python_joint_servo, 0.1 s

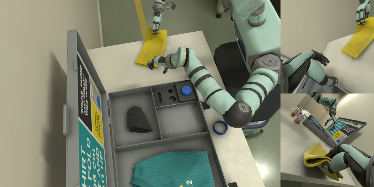R joints 55 82 -29 110 135 -52 -27, 546 -198 59, 14 36 -92, 35 85 38, 2, tips 14 34 103, 18 49 105, 4 49 104. L joints 113 76 -74 119 95 -66 65, 571 114 138, 12 -8 -99, -85 51 -14, 47, tips 12 -10 104, 18 -69 105, 3 -70 105. Torso joints 96. Base. Camera 639 753 1024, 2 -51 -86, -99 8 -7
right.servo_j([0.960, 1.426, -0.511, 1.928, 2.350, -0.901, -0.477])
right.gripper.move(0.002)
right.move_thumb(0.014, 0.034, 0.103)
right.move_index(0.018, 0.049, 0.105)
right.move_middle(0.004, 0.049, 0.104)
left.servo_j([1.973, 1.332, -1.293, 2.070, 1.654, -1.148, 1.127])
left.gripper.move(0.047)
left.move_thumb(0.012, -0.010, 0.104)
left.move_index(0.018, -0.069, 0.105)
left.move_middle(0.003, -0.070, 0.105)
torso.move(0.096)
base.move(0.000, 0.000, 0.000)

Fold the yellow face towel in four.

right.servo_j([1.153, 1.410, -0.626, 1.918, 2.273, -1.003, -0.279])
right.gripper.move(0.000)
right.move_thumb(0.015, 0.046, 0.097)
right.move_index(0.017, 0.038, 0.101)
right.move_middle(0.004, 0.044, 0.102)
left.gripper.move(0.048)
left.move_thumb(0.013, -0.010, 0.104)
left.move_middle(0.003, -0.069, 0.105)
base.move(0.000, 0.000, 0.001)
